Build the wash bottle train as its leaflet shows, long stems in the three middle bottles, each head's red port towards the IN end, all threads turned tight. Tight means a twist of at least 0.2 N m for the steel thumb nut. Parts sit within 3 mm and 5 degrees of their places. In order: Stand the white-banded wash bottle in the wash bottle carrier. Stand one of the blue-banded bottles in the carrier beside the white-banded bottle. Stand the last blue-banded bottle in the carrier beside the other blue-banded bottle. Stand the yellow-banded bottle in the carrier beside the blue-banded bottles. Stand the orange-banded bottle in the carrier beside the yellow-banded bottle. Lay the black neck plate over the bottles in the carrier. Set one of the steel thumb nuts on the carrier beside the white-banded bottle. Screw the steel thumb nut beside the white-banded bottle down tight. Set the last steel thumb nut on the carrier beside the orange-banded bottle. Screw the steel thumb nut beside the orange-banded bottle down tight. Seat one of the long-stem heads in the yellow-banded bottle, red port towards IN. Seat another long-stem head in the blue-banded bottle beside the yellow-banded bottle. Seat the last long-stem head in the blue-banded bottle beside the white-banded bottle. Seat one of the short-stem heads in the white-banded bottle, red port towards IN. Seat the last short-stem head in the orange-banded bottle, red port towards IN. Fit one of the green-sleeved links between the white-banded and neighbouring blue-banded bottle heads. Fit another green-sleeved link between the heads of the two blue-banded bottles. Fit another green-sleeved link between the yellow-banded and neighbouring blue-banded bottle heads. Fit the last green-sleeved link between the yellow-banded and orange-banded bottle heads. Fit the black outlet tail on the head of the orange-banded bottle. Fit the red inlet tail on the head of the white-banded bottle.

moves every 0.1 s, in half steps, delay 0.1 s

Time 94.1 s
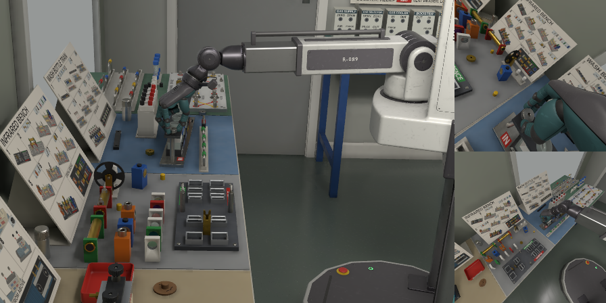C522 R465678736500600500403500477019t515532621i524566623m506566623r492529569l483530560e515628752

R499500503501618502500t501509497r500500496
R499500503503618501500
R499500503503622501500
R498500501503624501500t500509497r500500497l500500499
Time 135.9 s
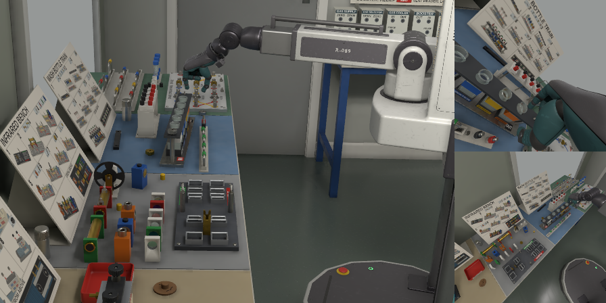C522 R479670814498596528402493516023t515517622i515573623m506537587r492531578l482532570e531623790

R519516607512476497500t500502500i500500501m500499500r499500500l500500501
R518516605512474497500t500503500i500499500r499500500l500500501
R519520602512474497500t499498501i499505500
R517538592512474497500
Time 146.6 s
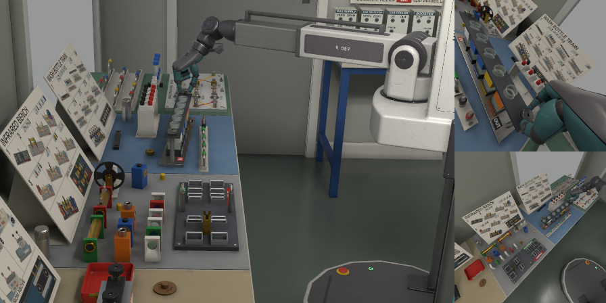C522 R469678833500600500405500469003t515531621i515566622m507532575r492528567l484531558e514628835

R501502502501620502500m500500496r500500497
R500500500503618501500
R500500500502618499500
R500502500502622499500
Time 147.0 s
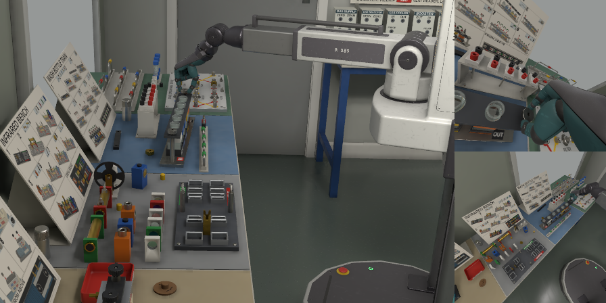C522 R469678832500600499415500552003t514531621i515566622m507532571r492528565l483531557e519628815

R501502502503624498500
R499500503502624496500
R499500503501624497500
R501502502501624497500t501507498i501492499m500500499
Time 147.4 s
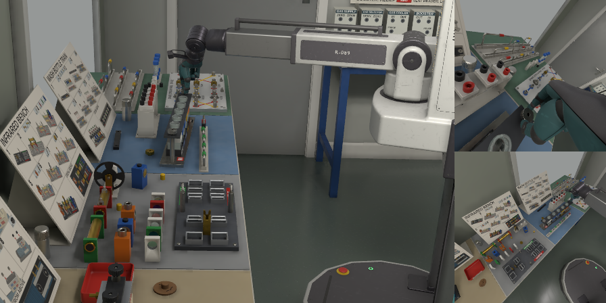C522 R469678832499600499487501599003t515531621i515566622m507532571r492528565l483531557e505628800

R501502502501624497500t500503499i500497500r500500499
R501500502500618496500t500501500i500501500m500500501r500500501
R499500503500578496500t500500499m500500501r499500500
R499500503500532496500t501500500r500500499
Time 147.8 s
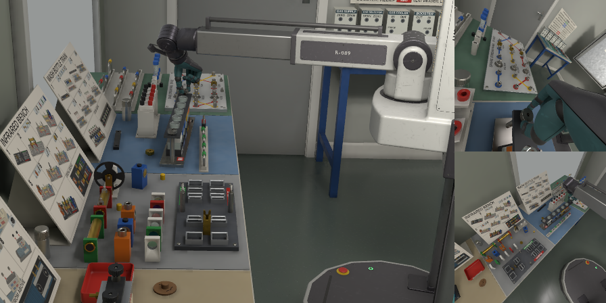C522 R469678832498600500565501576005t514529622i515567623m507532570r492528566l484531557e482628801

Rr500500499
hold
R500500500499494498500t501502499i500500499
R499500503497456499500t501503499i500500499
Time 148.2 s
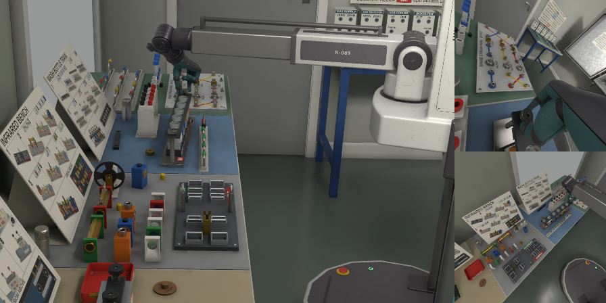C522 R469678832499600500570500572007t514528622i516567623m507532571r492528565l484531557e477628803

R500500504498410501500
R502498503498384501500t501503500
R504498502501378502500
R502500503501376502500t499499501i499503501m499504516r499503512l499502514
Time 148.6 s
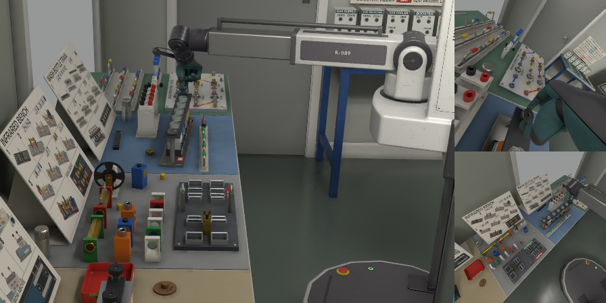C522 R469678832500600498513502599006t516529622i516568622m507532571r492528565l484531557e491628799

R501500502501376502500
R501500502499376503500i500501501r499503510
R499500503499376506500t500498500m500501503
R499498503499380506500i500499500m500501501
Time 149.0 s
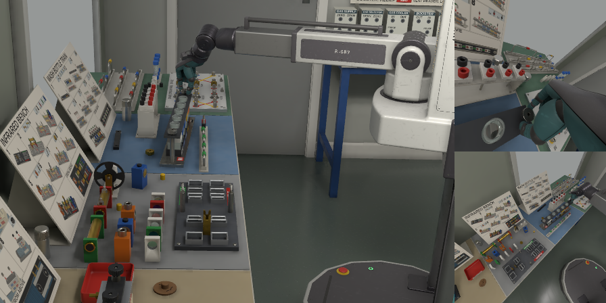C522 R469679832501600499431502572010t515527622i515570623m506536586r491531578l482532570e512628805

R499498503500382504500l500500501
R499498503499380503500
R497500502498378504500t500502500i500497500
R497498502497376502500t500506499i501493499
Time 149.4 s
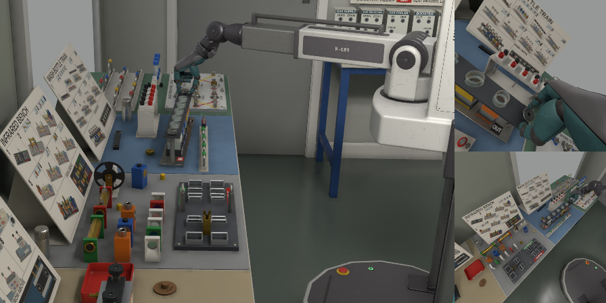C522 R470678833501600500400501495012t515526622i515569623m506537587r491531578l482532570e519628823

R498498501497382502500
R498498501497456502500t500505500i500499500
R499500503498550501500t500503499i500499500
R503500501499606498500t500507498i501494499m500499497r500499497l501500498
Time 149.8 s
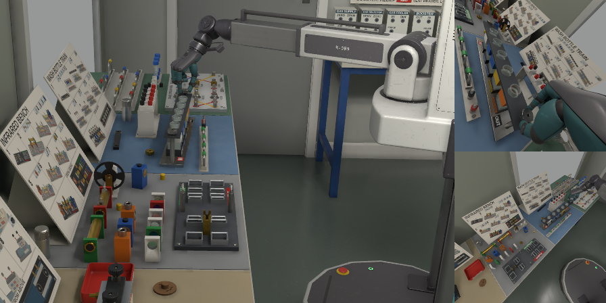C522 R469678833500600500415500447007t515529622i515567623m506537587r491531578l482532570e511628839

R500500500499620498500t501511496i501488498m500498496r500499496l501499496
R500500500500620500500i502487497m500498496r500499496l502499496
R500500500503620501500t502511496i501486497m500498496r500499496l502499496
R500500500502620499500t502511497m501498496r500499496l502500496
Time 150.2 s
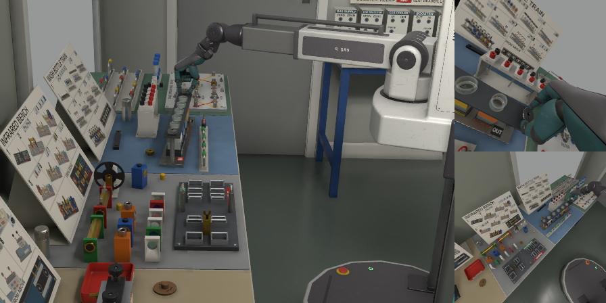C522 R470679833500600498404501529005t514531621i515566623m506535583r492530575l483531566e520628821

R500500500502622499500i501487498m501499496r500499496l501499496
R501500502502622499500t502510497m500499496r500499496l501499496
R499500503503624498500m500499496r500499496l500499496
R499500503502624496500m500499496r500499496
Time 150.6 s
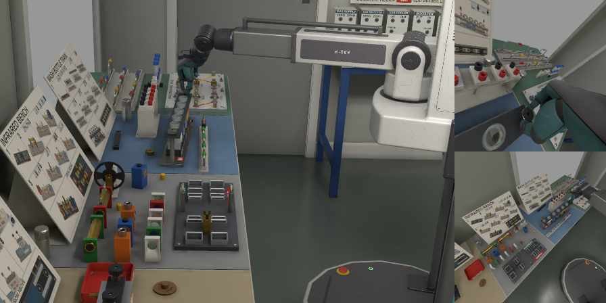C522 R470679833499600498461502592004t516530622i515566623m507533578r492529571l484530561e511628804

R500500500502624496500i501490498
R500500500501624497500t500506499i500496500m500500499r500500499l500500501
R500500500501622497500t500501500i500501500m500501502r500501502
R500500500500554496500t501500500i500501500
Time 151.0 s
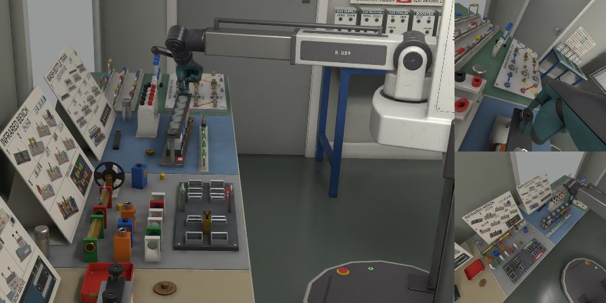C522 R470679832498600499547502588005t515529622i515565623m507533575r492528569l483530559e488628800

R499500503501458497500t501500499i500501500
R501500502499398498500i500501500m500500501
R501498502500380500500t500499499i500502500
R499498503501376502500t500497500i500503500
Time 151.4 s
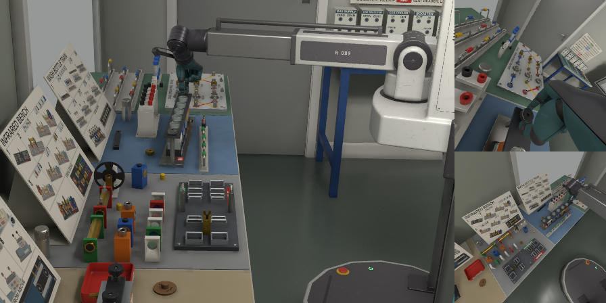C522 R470679832500600499518501598008t517528622i515567623m507534577r492529571l483530560e490628799

R499500503499376503500t499497500i500503500
R498500501499376503500t499499500m500500502r500500502l500500503
R498500501499376503500i500501500m500501505r500501503l500501505
R499498503500378504500m500501505l500500505
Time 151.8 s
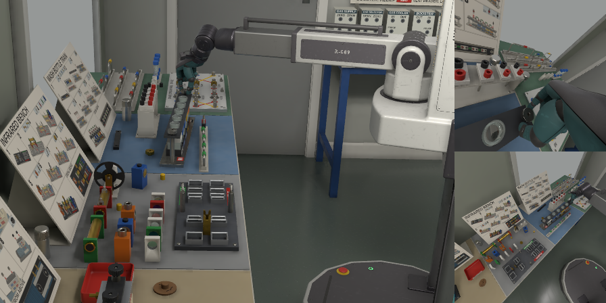C522 R469679832501600499434502575012t516525622i515570623m507534579r492529572l483530561e512628805

R499498503500382504500m499501505r500501503l499502506
R498500504498382504500m499501503r499501503l499502505
R497500502497378502500t500499500i500501500m499502504r499501504l499502504
R497500502497376502500t500503500i500499500m500502503l500501504
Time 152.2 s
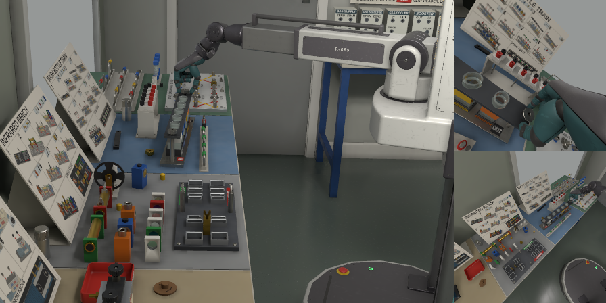C522 R470679832501600500400501499012t515525621i515570623m506535584r491531576l482532568e520628822

R497498502497376502500t500504501i500495500r500500501
R497498502497406502500i500492499
R497498502497454502500t499504500i500492499
Rt500503499i500499500
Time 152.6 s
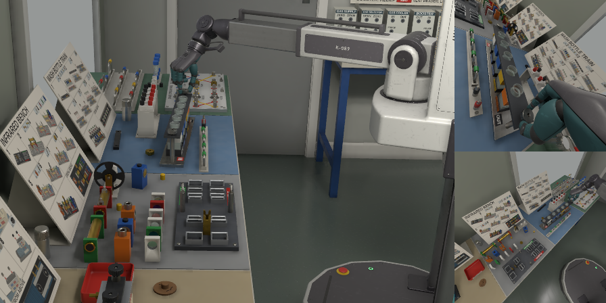C522 R469679833499600500427500432009t516528623i515567623m506536587r491531579l482532570e509629840

Rt500508497i501496499m500499498r500499497l500500499
Rt501513496i502491499m500498496r500499496l501499496
R500500500499530498500i502489498m500498496l502499496
R500500500501578497500m500498496r500499496l502499496
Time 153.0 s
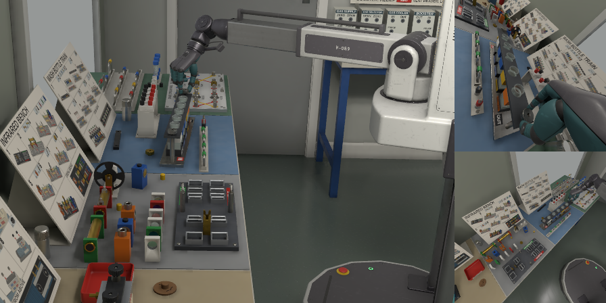C522 R469679833499600499426499432007t516529622i516566623m506535584r491531576l482531568e508629842

R500500500502612499500t501513496i501489498m500498496r500499496l502500496
R501500502500622500500m500498496r500499496l501499496
R501500502500622500500t504513496m500499496r500499496l501499496
R501500502502620499500t504511497m501499496r500499496l500499496
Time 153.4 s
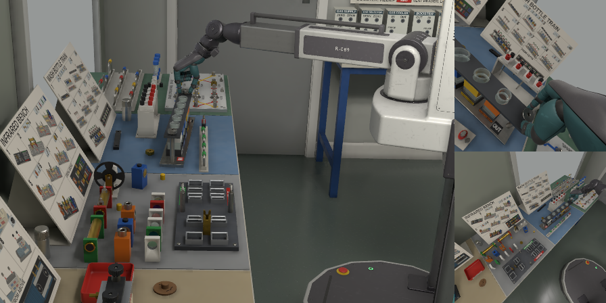C522 R469679833501600498400501503004t513530621i516566623m506533580r491530573l484530563e518629827

R500500500503620501500m501499496r500499496
R500500500503620501500m500499496r500499496
R500500500503624498500m500499496r500499496l500501499
R500500500502624496500
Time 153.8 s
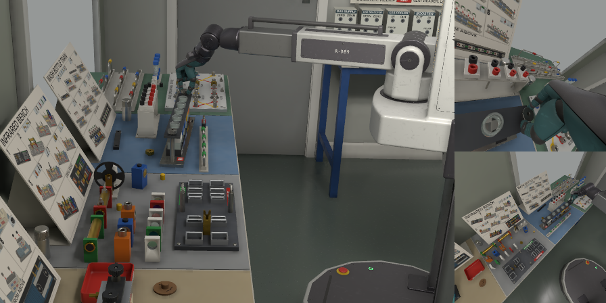C522 R470679833499600498438501578003t515531622i516566623m507532575r492528569l484530559e516628808

R498500501502624496500m500500497r500500496l500501499
R498500501502624496500
R499500503502626496500t501506498i500495499m500500499r500500499
R500500500501626497500t500501500i500501500m500500501r500500501
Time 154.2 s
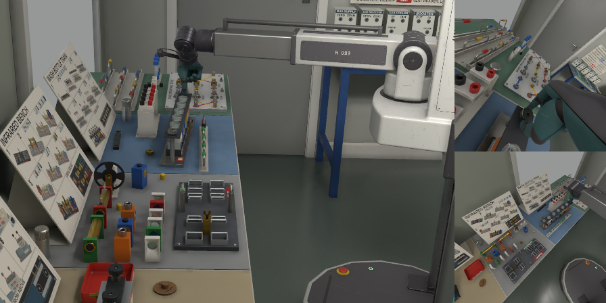C522 R470679832499600499522502598004t515530622i516566623m507532572r492528566l483531557e495628799

R499498503501570497500t500500499
R499498503501476497500t501500500i500501500r500500501
R502500503499406498500t501499500i500501500
R501500502500380500500i500502500
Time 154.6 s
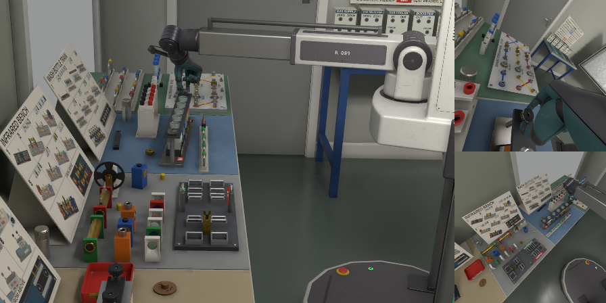C522 R469679832499600499542501591006t515528622i516567623m507532573r492528567l483531557e483628801

R499498503501378502500t500498500i500503501
R499500503501376502500
R501500502499376503500m500500504r500500503l500500502
R501500502499376503500i499500500m500502507r500501506l499500509
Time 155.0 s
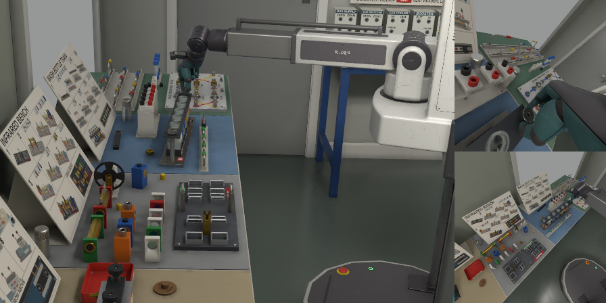C522 R470679832501600499456501590010t515526622i516571623m507532573r492528568l483531557e506628801

R499498503500378504500i499499500r500502508l499501508
R498498504499380506500m500501504r500503507l499501507
R498498504498382504500m499503505r500501503
R497498502498380504500m499503505r499501502l500501505
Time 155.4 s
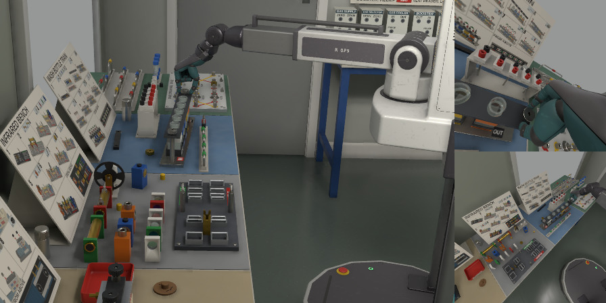C522 R470679832501600500403501525010t515526622i515570623m507533580r492530576l482531566e519628816

R496500500498376504500t500503500i500497500m499503506r499501502
R497500502497376502500t500505500m500501504
R498498501497420502500
R499498503498514501500t499500500i500498500
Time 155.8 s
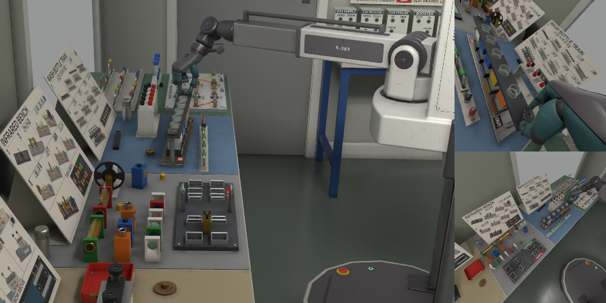C522 R469679832500600500418500443009t516528622i515568623m506536586r491531579l482532570e513629836

R500500500499588498500t500505498i501493499m500500499r500499498
R500500500499618498500t500510497i501488498m500498496r501499496l501499497
R501500502500622500500t501512496i502486497l502499496
R501500502500622500500m500498496r500499496
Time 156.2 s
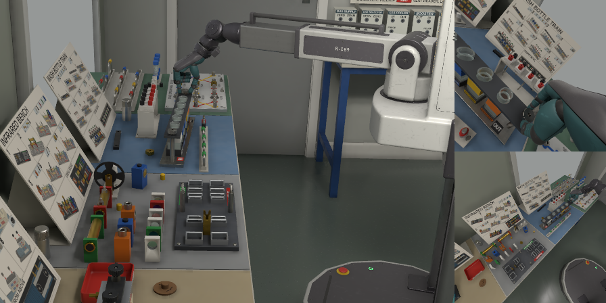C522 R469679832501600499400501499005t515530621i515566623m506535584r491531577l482532568e518629828

R501500502502620499500t502509497m500498496r500499496l502499496
R501500502502620499500m500498496r500499496l501499496
R501500502503622498500t501508498m500499496r500499496l501499496
R501498502503624498500m501499496r500499496l501500496
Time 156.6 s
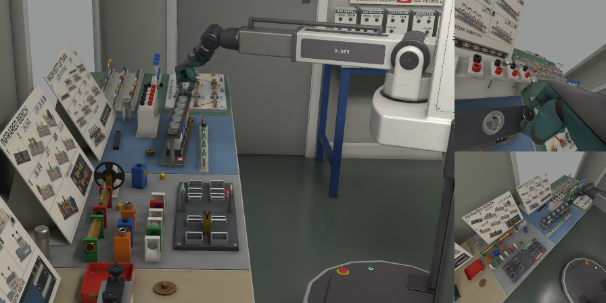C522 R470679832500600498434502575003t516531621i516566623m506533580r492530573l484530563e516628809

R501498502503626498500m501499496r500499496
R501500502502626499500m500499496r500499496l500500498
R501500502501624497500t500506498i501492499m500500498r500500498
R500500500500622496500t500502500i500499500m500501502r500500501l500500501
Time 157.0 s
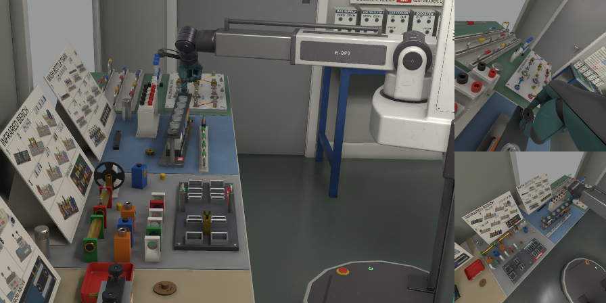C522 R470679832498600499518501598004t516530622i516565623m507532575r492529569l484530559e496628799

R500500500500604496500t500501500i500501500r500501502
R501498502501558497500t500500499i500501500
R501500502501518497500t501500499i500502500
R501500502499502498500
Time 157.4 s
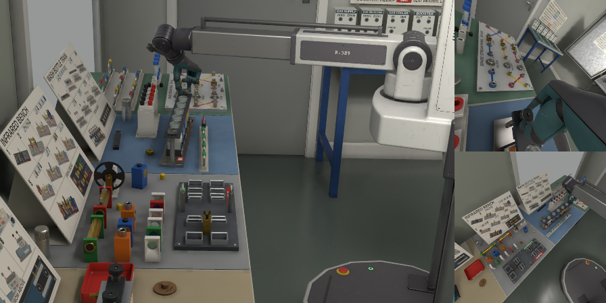C522 R470679832499600500570501571007t515528622i516567623m507533577r492529571l484530560e478629803

Rt501501500
R499500503498482501500
R499500503498436501500i500499500
R501500502500396500500
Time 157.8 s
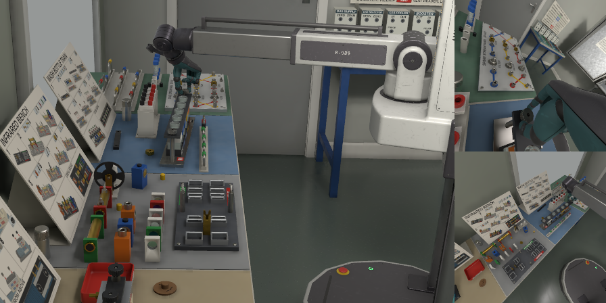C522 R469679832499600499563501578008t516528622i516568623m507533578r492529571l484530560e478629803

R501500502501378502500
R501500502501376502500
R501498502499376503500
R500498500500376504500i500499500
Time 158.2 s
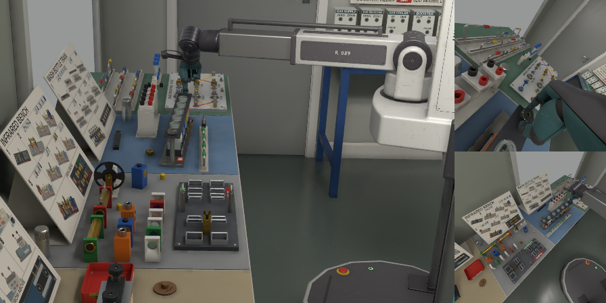C522 R470679832501600499482501598007t517528622i516567623m507533578r492529571l484530560e499629799

R499500503500376504500
R498500501500378504500
R498498501498380504500i500497500
R499498503498382504500
